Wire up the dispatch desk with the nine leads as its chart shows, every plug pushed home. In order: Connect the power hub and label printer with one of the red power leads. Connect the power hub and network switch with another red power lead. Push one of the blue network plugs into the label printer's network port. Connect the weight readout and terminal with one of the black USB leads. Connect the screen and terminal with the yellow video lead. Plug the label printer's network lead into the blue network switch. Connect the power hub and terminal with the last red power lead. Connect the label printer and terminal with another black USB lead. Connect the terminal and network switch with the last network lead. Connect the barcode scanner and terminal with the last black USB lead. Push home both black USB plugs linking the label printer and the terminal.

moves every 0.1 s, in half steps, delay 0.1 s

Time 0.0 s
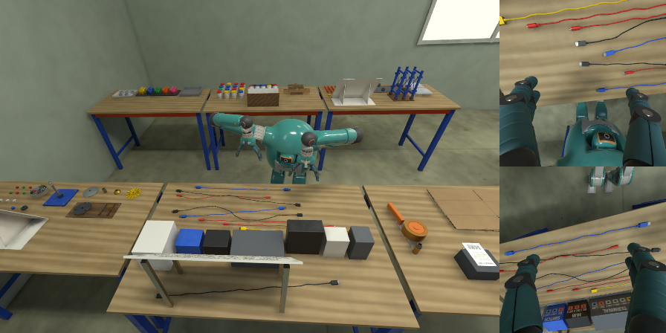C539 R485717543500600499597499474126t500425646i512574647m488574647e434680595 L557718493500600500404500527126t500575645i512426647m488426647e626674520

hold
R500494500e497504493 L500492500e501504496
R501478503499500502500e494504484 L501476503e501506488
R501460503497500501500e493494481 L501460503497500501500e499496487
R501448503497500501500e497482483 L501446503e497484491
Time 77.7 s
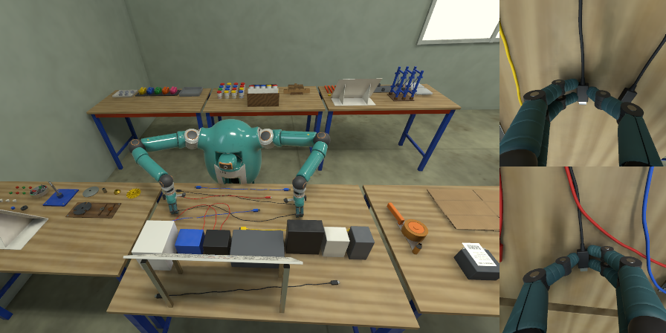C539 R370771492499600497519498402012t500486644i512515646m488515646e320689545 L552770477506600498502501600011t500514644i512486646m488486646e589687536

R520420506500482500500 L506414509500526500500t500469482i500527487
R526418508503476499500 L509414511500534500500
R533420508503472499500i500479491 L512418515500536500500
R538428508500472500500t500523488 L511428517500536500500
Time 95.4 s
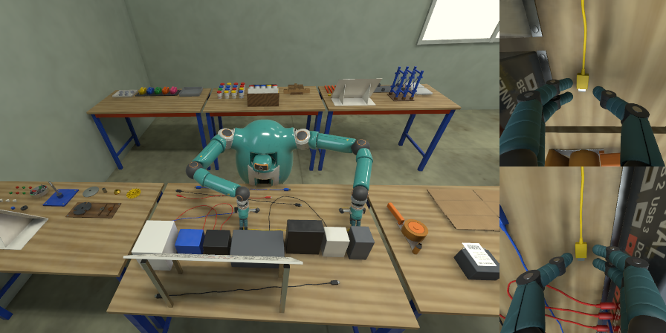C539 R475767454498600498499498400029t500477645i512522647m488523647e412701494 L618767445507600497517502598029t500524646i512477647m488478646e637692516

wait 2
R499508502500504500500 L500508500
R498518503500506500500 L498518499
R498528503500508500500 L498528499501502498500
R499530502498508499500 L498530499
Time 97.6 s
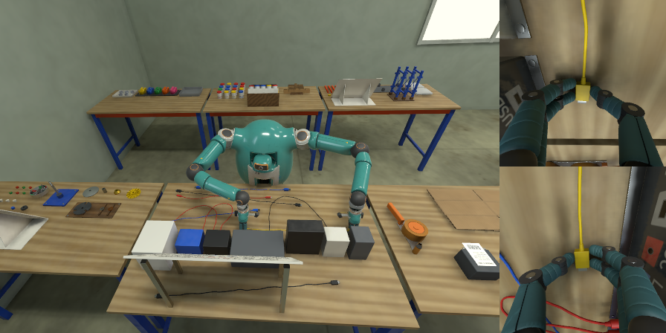C539 R474775455498600498493498400020t500480645i512517647m488517647e412704495 L617776444507600497518502598018t500518645i512483647m488482646e637695514

R501478503t500534481i500473487m500473487 L499478504500502500500t500473486i500522490m500521491
R506448509500492500500t500531482i500474488 L493450507500508500500t500473486i500523490m500522491
R512424515500480500500 L486428514500516500500t500478490i500519492m500518493e507460522
R517408521500470500500t500530483m500474488 L480412523500524500500t500481492i500516494m500515495
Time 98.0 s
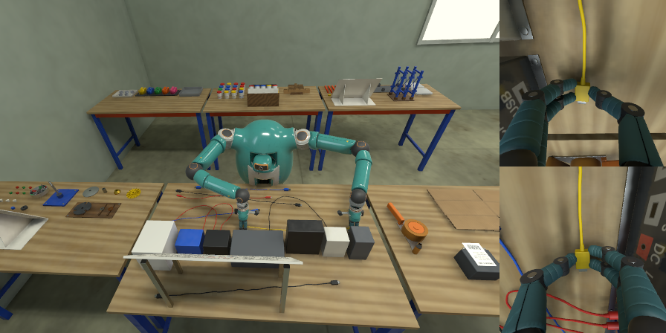C539 R475768456498600498497498400015t500483644i512516646m488515646e411699495 L616768446507600497522502597016t500516644i512483646m488483646e638690517

R522408529502466501500 L473412530500530500500
R526416537502464501500 L467418536500532500500t500480491i500517493m500516494
R532426543500462500500 L462426542502532501500
R532440545500462500500e511464498 L462440547502534501500t500479490i500518493m500517493
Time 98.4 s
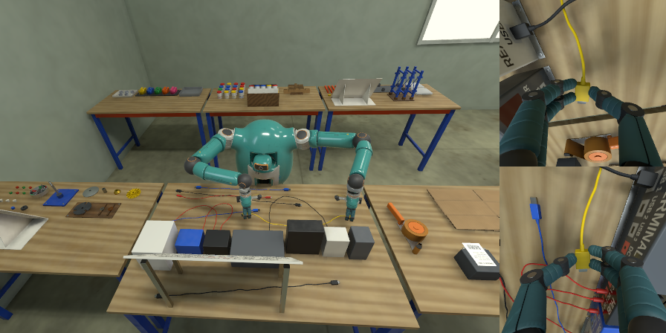C539 R480748463499600497523498403015t500483644i512516646m488516646e412690495 L610750453506600494543502590016t500516645i512483646m488483646e640682524

R534454547502464501500e515470496 L461454548502534501500t500477489i500519492m500519492
R536462550502464501500t500529484i500475488m500475488e519476493 L456462552502534501500t500475487i500521491m500520491
R539462553501462498500e522478493 L451462556500534500500
R539464553501462498500 L447462558500534500500t500480491i500517493m500516494
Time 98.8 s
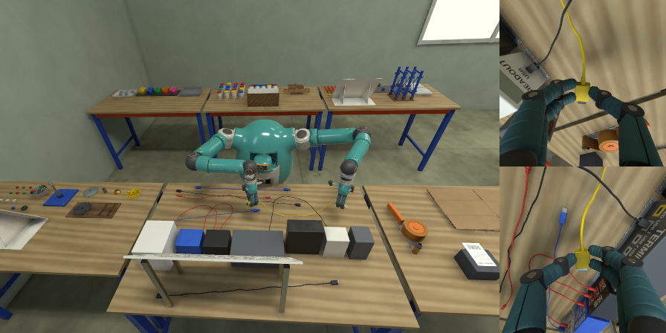C539 R488738474499600497549498413015t500483644i512516646m488516646e416684493 L601739464505600493565502576016t500516644i512483646m488483646e641678530

R540468548502462501500 L447464558502534501500t500482492i500516494m500515494
R541478537502462501500 L448472549502536501500i500515494m500514495
R541490522501464498500 L448482535502534501500t500480491i500517493m500516494
R542508499501464498500 L446498517503534499500t500481491
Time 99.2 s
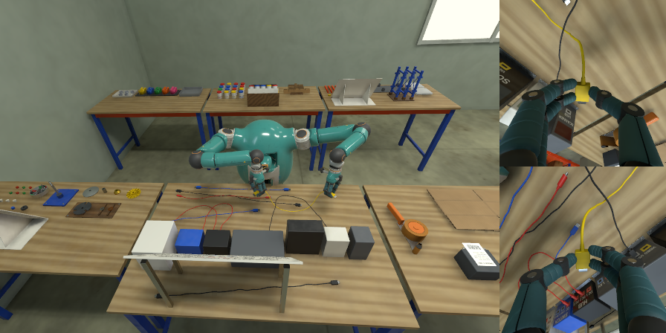C539 R498732484500600497574498433015t500483644i512516646m488516646e423682491 L588732476503600492584502554016t500516645i512483646m488483646e641676532

R545526475501464498500 L445510499502534501500t500483492i500515494m500514494
R545548451500466500500 L445530475502534501500
R541562431500470500500 L443546455502534501500e475526426
R537568423501472498500 L445556442500532500500
